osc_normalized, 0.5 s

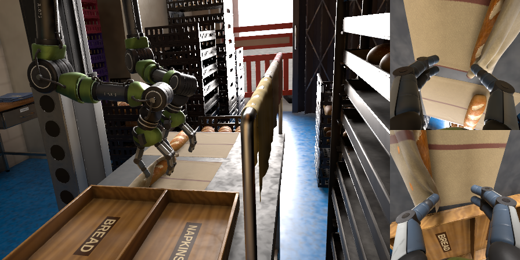R 315 -208 67, 19 0 -98, 98 0 19, 60, tips 0 -39 146, 12 38 147, -12 38 146. L 324 -11 67, 18 0 -98, -98 0 -18, 60, tips 0 39 145, 12 -38 147, -12 -38 146. Base. Camera 717 -1063 470, -29 91 -29, 96 28 -8

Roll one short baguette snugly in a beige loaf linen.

[0.025, -0.001, 0.006, 0.000, 0.000, 0.000, 0.04, 0.000, 0.000, 0.000, 0.000, 0.000, 0.000, 0.000, 0.000, 0.000, 0.029, 0.000, 0.005, 0.002, -0.005, 0.000, 0.05, 0.000, 0.000, 0.000, 0.000, 0.000, 0.000, 0.000, 0.000, 0.000, 0.000, 0.000, 0.000]
